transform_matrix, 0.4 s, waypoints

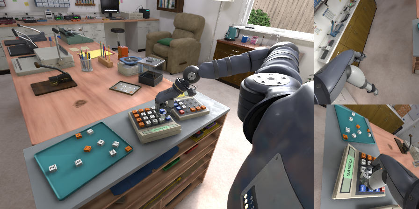R 319 -492 76, 0 0 -100, 97 25 0, 7, tips 15 31 124, 15 61 126, 7 45 63, -10 43 56, -22 42 51. L 503 197 294, 0 0 -100, -100 0 0, 96, tips 15 12 123, 21 -106 124, 4 -106 125, -13 -107 122, -28 -104 102. Base. Camera 255 123 534, 13 -83 -55, -98 -19 6
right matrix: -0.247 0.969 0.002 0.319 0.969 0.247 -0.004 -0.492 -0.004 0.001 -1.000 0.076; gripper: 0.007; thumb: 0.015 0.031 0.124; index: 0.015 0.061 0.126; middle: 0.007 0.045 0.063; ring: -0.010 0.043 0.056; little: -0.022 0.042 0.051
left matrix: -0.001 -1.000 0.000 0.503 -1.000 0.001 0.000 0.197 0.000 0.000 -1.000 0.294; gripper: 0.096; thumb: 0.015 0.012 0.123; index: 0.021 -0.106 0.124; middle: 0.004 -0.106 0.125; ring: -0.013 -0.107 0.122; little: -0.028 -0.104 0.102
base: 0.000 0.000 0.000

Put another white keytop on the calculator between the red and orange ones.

right matrix: 0.218 0.976 0.001 0.274 0.976 -0.218 -0.004 -0.540 -0.004 0.001 -1.000 0.076; gripper: 0.000; thumb: 0.016 0.047 0.120; index: 0.018 0.046 0.121; ring: -0.011 0.043 0.055; little: -0.021 0.041 0.051
